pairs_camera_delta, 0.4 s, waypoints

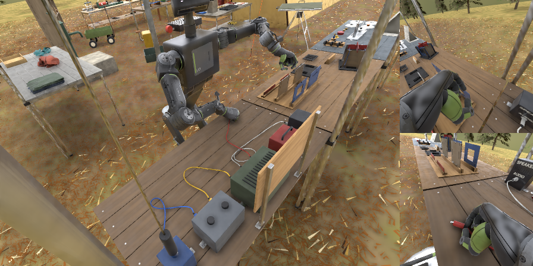R 212 -105 1367, 12 35 93, 99 -6 -10, 0, tips 18 36 106, 19 56 108, 7 43 75, -10 40 66, -22 39 59. L 519 -365 1197, 22 95 22, -96 25 -13, 10, tips 17 -29 106, 17 -65 108, 6 -44 74, -10 -40 66, -22 -40 59. Base. Camera 827, -11 -75 -65

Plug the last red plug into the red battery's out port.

R: position x=+0 y=+2 z=+2 rotation rx=+0.0 ry=+0.0 rz=+0.1 grip=+1 thumb thumb_x=+0 thumb_y=+9 thumb_z=-5 index index_x=+1 index_y=-10 index_z=-6 middle middle_x=+0 middle_y=+0 middle_z=-3 ring ring_x=+0 ring_y=+0 ring_z=-3 little little_x=+1 little_y=+0 little_z=-3 | L: position x=+0 y=+0 z=+0 grip=+1 thumb thumb_x=+0 thumb_y=+1 thumb_z=+1 index index_x=+0 index_y=+0 index_z=+0 middle middle_x=+0 middle_y=+0 middle_z=+1 ring ring_x=+0 ring_y=+0 ring_z=+0 little little_x=+0 little_y=+0 little_z=-1 | base forward=+0 left=+0 turn_left=+0.0
